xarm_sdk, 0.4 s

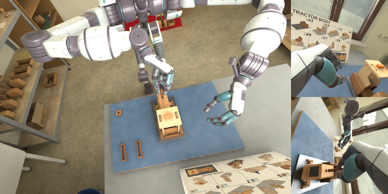R 704 -1 183, 61 -24 -76, 52 84 15, 1, tips 21 43 153, 24 72 155, 9 56 78. L 855 173 150, 1 -77 -64, -100 -1 0, 23, tips 21 -36 153, 30 -80 155, 6 -80 155. Base. Camera 1094 -40 771, -54 -6 -84, 15 97 -17
right.set_servo_cartesian([704.5, -1.5, 183.2, 168.6, 39.5, 141.1])
right.set_gripper_position(5)
right.move_thumb(21.0, 42.9, 153.0)
right.move_index(24.2, 72.2, 155.0)
right.move_middle(8.8, 55.6, 78.3)
left.set_servo_cartesian([854.7, 172.5, 150.0, 179.7, -50.6, -89.2])
left.set_gripper_position(166)
left.move_thumb(21.5, -36.4, 153.2)
left.move_index(29.8, -79.9, 154.6)
left.move_middle(6.1, -80.2, 154.5)
base.move(0.0, 0.0, 0.0)

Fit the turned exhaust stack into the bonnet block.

right.set_servo_cartesian([704.1, -1.8, 171.1, 167.2, 39.5, 140.5])
right.set_gripper_position(0)
right.move_thumb(23.3, 57.1, 148.2)
right.move_index(26.9, 59.1, 150.4)
right.move_middle(8.8, 55.6, 78.1)
left.set_servo_cartesian([854.7, 171.9, 150.3, 179.7, -50.5, -89.2])
left.set_gripper_position(165)
left.move_thumb(21.4, -36.3, 153.2)
left.move_index(29.8, -79.3, 154.7)
left.move_middle(6.1, -80.3, 154.5)
